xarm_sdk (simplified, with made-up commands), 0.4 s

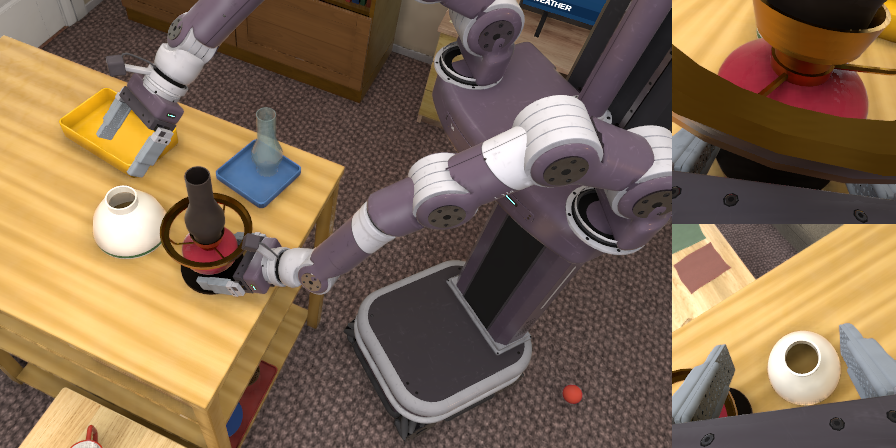R 688 -290 1006, 70 17 -70, 24 -97 0, 94. L 590 -138 810, 61 -66 -44, -73 -68 0, 94. Base. Camera 718 433 1752, -32 -48 -81, -89 45 8
right.set_servo_cartesian([688.0, -289.7, 1005.9, 179.6, -45.8, 13.9])
right.set_gripper_position(850)
left.set_servo_cartesian([590.4, -138.4, 809.9, -179.9, -63.7, -47.2])
left.set_gripper_position(850)
base.move(0.0, 0.0, 0.0)

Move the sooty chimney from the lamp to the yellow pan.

right.set_servo_cartesian([651.1, -245.2, 1076.5, 180.2, -46.4, 18.9])
left.set_servo_cartesian([588.2, -137.3, 794.1, -180.1, -63.2, -47.0])
base.move(0.1, -0.1, 0.0)
